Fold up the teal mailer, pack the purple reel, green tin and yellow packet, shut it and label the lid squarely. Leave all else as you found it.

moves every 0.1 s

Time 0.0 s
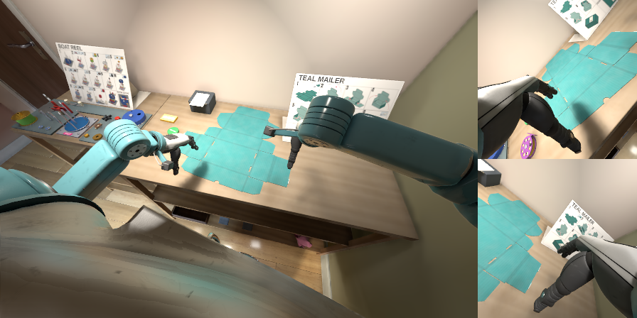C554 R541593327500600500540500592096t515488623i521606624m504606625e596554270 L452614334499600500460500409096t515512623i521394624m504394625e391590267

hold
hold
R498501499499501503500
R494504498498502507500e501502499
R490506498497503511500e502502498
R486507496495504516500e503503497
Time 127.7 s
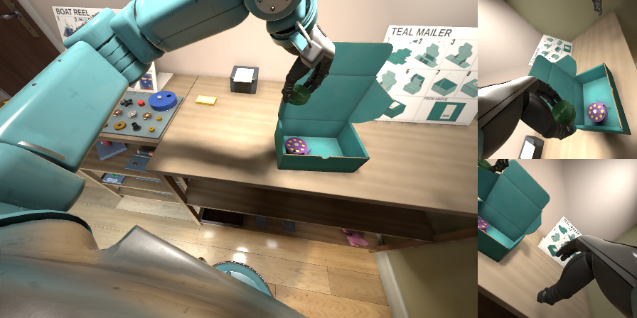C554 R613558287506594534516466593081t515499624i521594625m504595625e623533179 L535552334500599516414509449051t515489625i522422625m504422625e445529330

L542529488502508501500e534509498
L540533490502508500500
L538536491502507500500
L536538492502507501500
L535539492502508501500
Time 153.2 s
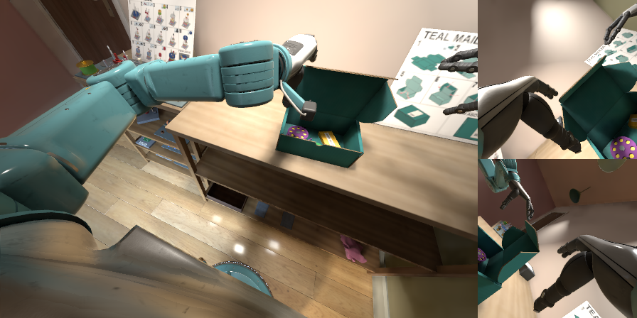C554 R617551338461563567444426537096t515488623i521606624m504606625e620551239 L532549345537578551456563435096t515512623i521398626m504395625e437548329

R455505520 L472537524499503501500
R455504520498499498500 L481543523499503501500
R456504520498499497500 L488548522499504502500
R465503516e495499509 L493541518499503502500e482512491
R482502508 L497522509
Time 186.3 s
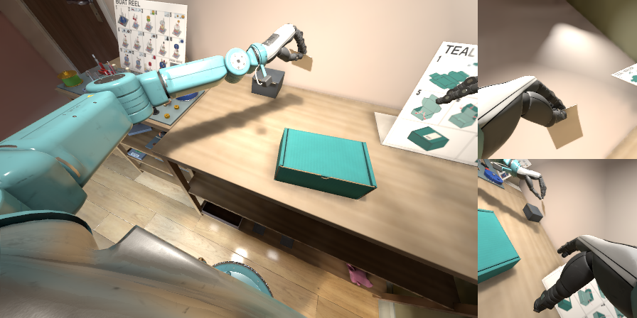C554 R610553312500598519488482598096t515488623i521606624m504607625e628538215 L547551387580547537466587464000t516460624i521449625m504449625e437552328

L506497491
hold
hold
hold
hold
hold
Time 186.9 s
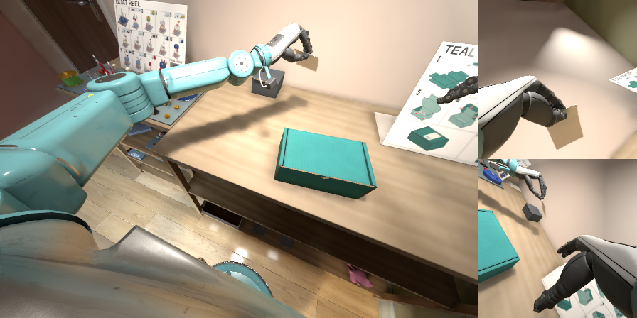C554 R610552312500598519488481598096t515488623i521606624m504607625e628538215 L548550385581546536467587464000t516460624i521449625m504449625e437551328

R500500499
hold
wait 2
B499499501
Li499507498m500504498 B496495504
B490488510
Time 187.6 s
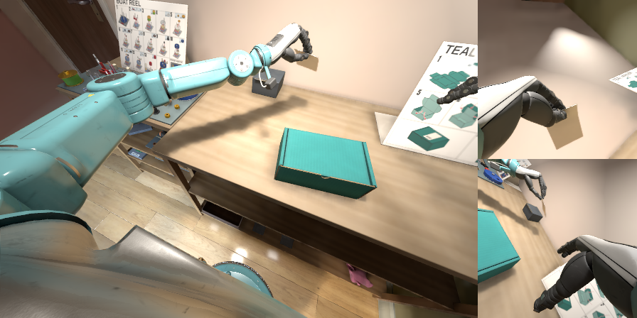C554 R610553312500598519488481598096t515488623i521606624m504607625e628538214 L548550385581546536467587464000t516460624i521449626m504449625e437551328

B484479518
B478470524
R501500499 B473463530
B469457535
B466453539
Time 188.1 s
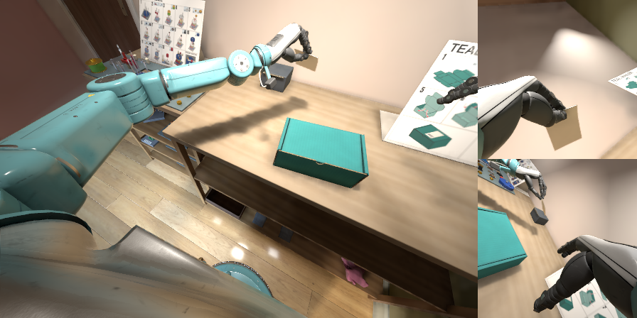C554 R610553312500598519488481598096t515488623i521606624m504607625e628538215 L548550385581546536467587464000t515461624i521450626m504449624e437552328

B464449542
B462447543
B461446544
B462447543
B464449542
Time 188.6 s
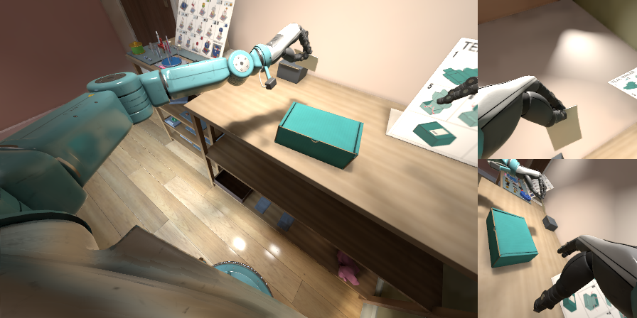C554 R610552312500598519488481598096t515488623i521606624m504607625e628538215 L548550385581546536467587464000t515461624i521450626m504449624e437552328

B467453539
B470458535
B474464530
B478471524
B484479518
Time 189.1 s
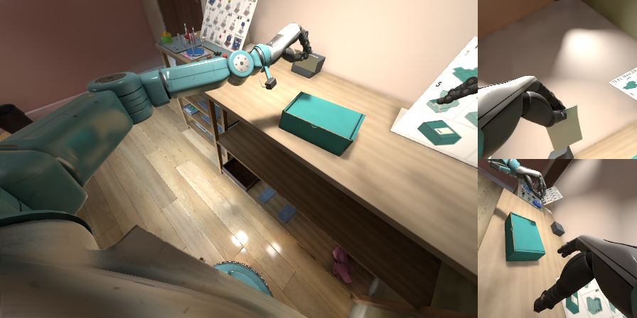C554 R610553312500598519488481598096t515488623i521606624m504607625e629538215 L548550385581546536467587464000t515461624i521450626m504449624e437552327

B490487511
B496495505
hold
hold
hold
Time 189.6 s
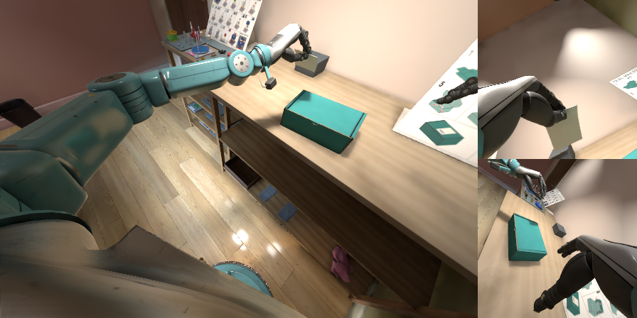C554 R610553312500598519488481598096t515488623i521606624m504607625e628538215 L548550385581546536467587464000t515461624i521450626m504449624e437551328

hold
L500500500
hold
hold
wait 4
R498513516497495500500 L510508486t500492497i500506497
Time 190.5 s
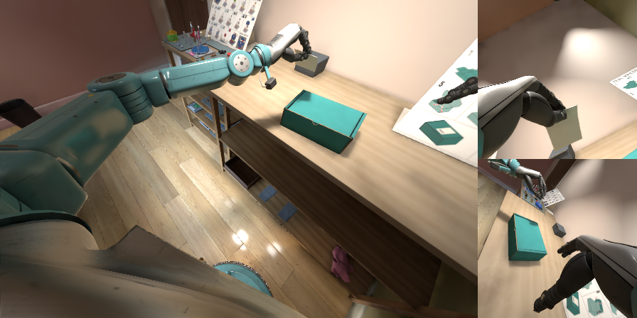C554 R610553312500598519488481598096t515488623i521606624m504607625e628538215 L548550385581546536467587464000t515461624i521450626m504449624e437551328

R496526533494490499500 L521515472
R495534541493487499500 L527517466
R495533540493487499500 L527513465t500490497i500503499
R494532539493488499500 L528510463500501500500
R494529537494489499500 L528510464
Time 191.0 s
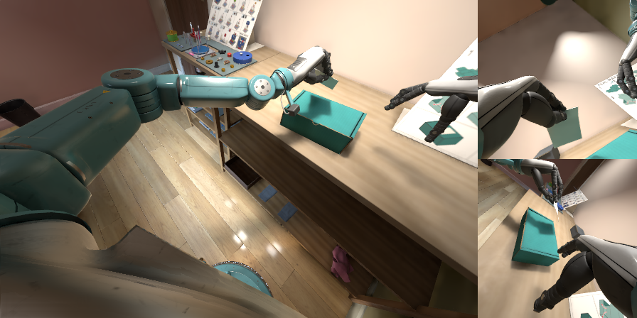C554 R607570333498600505466495594096t515488623i521606624m504607625e621543238 L563557366582545536467587464000t515462624i521451625m504450624e444550329

R497519524497493499500 L528513466
L526514468
R501500500500500500500 L517509479
R500499499500500500500
hold
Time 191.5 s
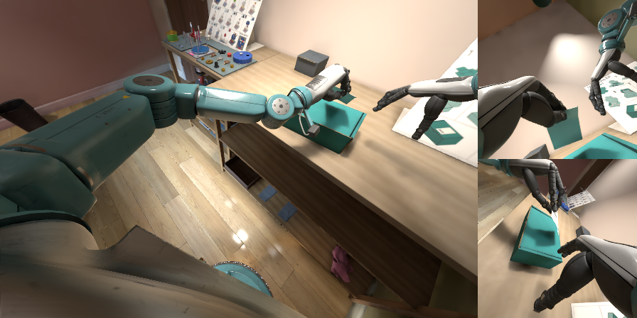C554 R607573337499600503461497592096t515488623i521606624m504607625e617543245 L572562355582546536467587464000t515462624i521451625m504449624e453552327

R500500500
hold
hold
R501500501 L500500501
hold
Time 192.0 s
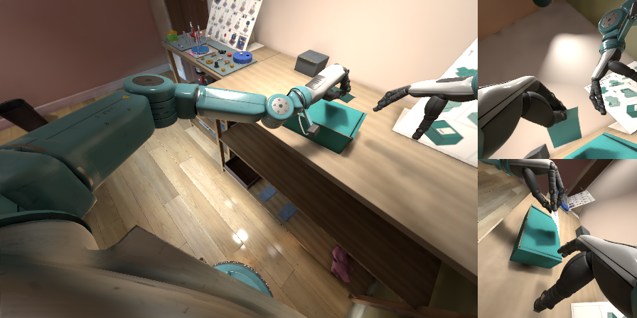C554 R607573337499600503461497592096t515488623i521606624m504607625e617544245 L572562356582546535467587464000t515462624i521451625m504449624e453552328

L500500501
hold
hold
Lt501490496m501505497
hold
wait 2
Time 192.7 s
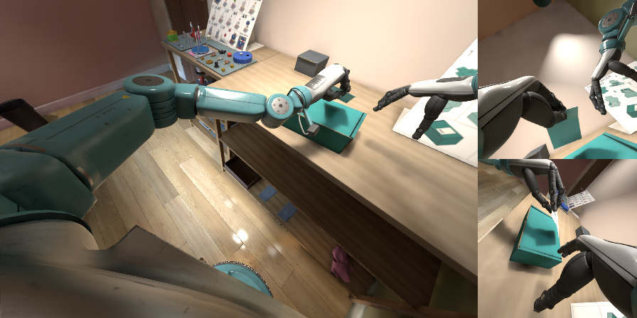C554 R607573337499600503461497592096t515488623i521606624m504607625e617543245 L572562356582546535467587464000t515462624i521451625m505450624e453552328

Lt501491497m500504498
hold
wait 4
L501500503498501497500
L501501506496503493500
L501505506494504492500
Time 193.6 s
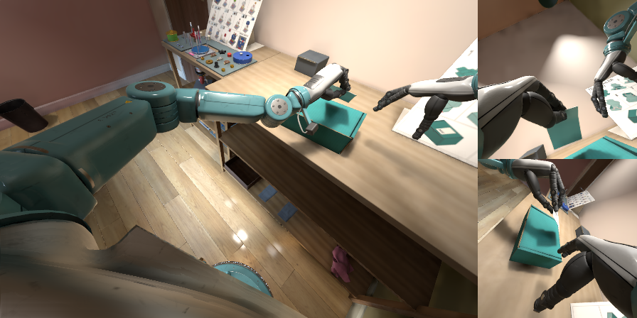C554 R607573337499600503461497592096t515488623i521606624m504607625e617543245 L572562357585542532471588462000t515462624i521451625m505450624e453555327

L501508505494504492500
L501505502497503495500
hold
hold
hold
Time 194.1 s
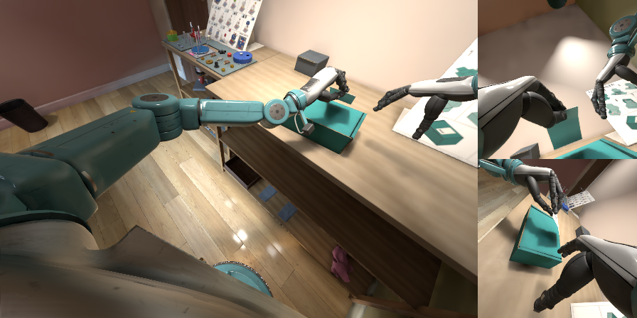C554 R607573337499600503461497592096t515488623i521606624m504607625e617543245 L572564358589538527475588459000t515462624i521451625m505450624e453561325

hold
hold
hold
Lt502490497
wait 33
Lt503490497
hold
hold
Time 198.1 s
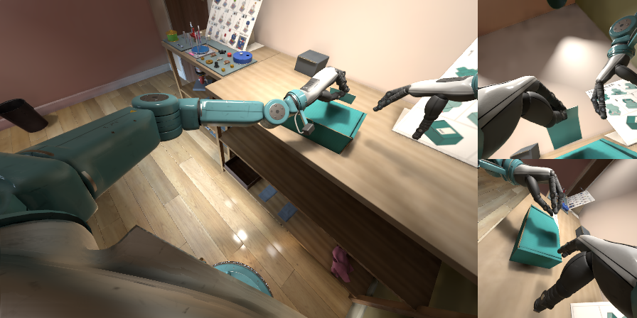C554 R607573337499600503461497592096t515488623i521606624m504607625e617543245 L572564358589538527475588459000t516462624i521451625m505450624e453561325

hold
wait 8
L500504501
L499508501
L499510501
L500509501
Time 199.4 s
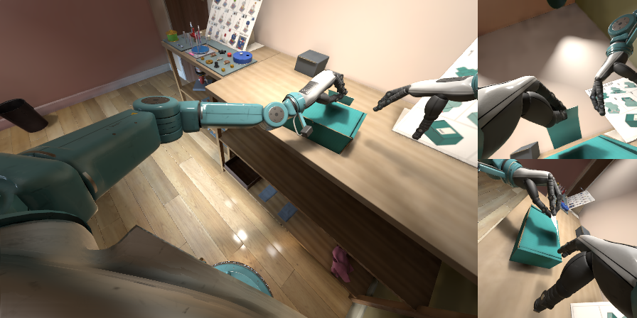C554 R607573337499600503461497592096t515488623i521606624m504607625e617543245 L572566358589538527475588459000t516462624i521451625m505450624e453563325

L500508500
R499500502 L500508500
R491500510498499499500 L498511498
R483501518497498498500 L496513495
R479501523496498498500 L495514495
